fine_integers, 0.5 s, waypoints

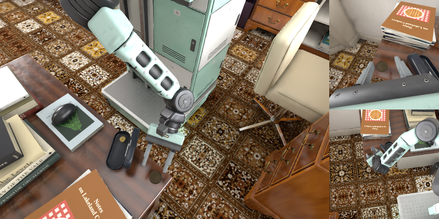R 565 450 78, 73 22 -65, 42 -89 17, 58. Camera 718 592 674, -46 -35 -81, -64 76 3
56453,44994,7771,-27395,-7207,-12969,5847

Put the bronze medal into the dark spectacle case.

56561,45455,6453,-26557,-5905,-11816,5848
